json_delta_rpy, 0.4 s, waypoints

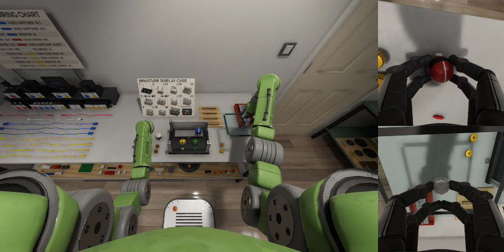R 568 -346 222, 0 0 -100, 0 100 0, 20, tips 18 -17 145, 18 19 146, -18 5 141, -18 -4 141. L 477 320 27, -2 35 -94, -5 94 35, 26, tips 19 20 146, 18 -22 146, -18 -23 146, -18 21 146. Base. Head 0 55. Camera 107 -1 818, 57 0 -82, 0 -100 0

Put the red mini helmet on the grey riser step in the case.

{"right": {"position": {"x": -0.3, "y": -0.7, "z": 0.9}, "rotation": {"roll": -0.2, "pitch": 0.2, "yaw": 0.2}, "grip": 0.05, "thumb": {"thumb_x": 0.1, "thumb_y": 35.0, "thumb_z": -20.1}, "index": {"index_x": 1.0, "index_y": -50.0, "index_z": -37.0}, "middle": {"middle_x": 0.0, "middle_y": -32.4, "middle_z": -24.1}, "ring": {"ring_x": 0.0, "ring_y": 32.6, "ring_z": -24.1}}, "left": {"position": {"x": 2.8, "y": -7.1, "z": 62.9}, "rotation": {"roll": 0.0, "pitch": -0.1, "yaw": 0.0}, "grip": 0.09, "thumb": {"thumb_x": -0.4, "thumb_y": -12.2, "thumb_z": -4.7}, "index": {"index_x": 0.0, "index_y": 19.2, "index_z": -7.1}, "middle": {"middle_x": 0.0, "middle_y": 18.2, "middle_z": -6.5}, "ring": {"ring_x": 0.0, "ring_y": -17.8, "ring_z": -6.2}}, "base": {"forward": -0.4, "left": 0.4, "turn_left": 0.0}, "head": {"pan": -0.1, "tilt": 0.0}}
